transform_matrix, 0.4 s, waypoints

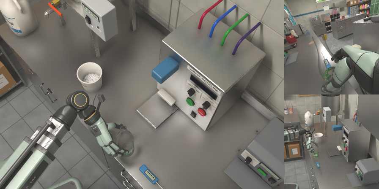R 542 90 120, 67 -27 -70, -37 -93 0, 82, tips 15 -1 124, 21 96 126, 4 96 125, -12 96 122. Camera 431 -307 1269, 20 42 -89, 91 -42 0
matrix: 0.649 -0.367 0.667 0.542 -0.253 -0.930 -0.266 0.090 0.718 0.004 -0.696 0.120; gripper: 0.082; thumb: 0.015 -0.001 0.124; index: 0.021 0.096 0.126; middle: 0.004 0.096 0.125; ring: -0.012 0.096 0.122

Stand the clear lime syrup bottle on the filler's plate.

matrix: 0.652 -0.358 0.668 0.542 -0.248 -0.934 -0.259 0.090 0.717 0.003 -0.697 0.120; gripper: 0.071; thumb: 0.015 0.004 0.124; index: 0.021 0.092 0.126; middle: 0.004 0.090 0.125; ring: -0.012 0.091 0.122
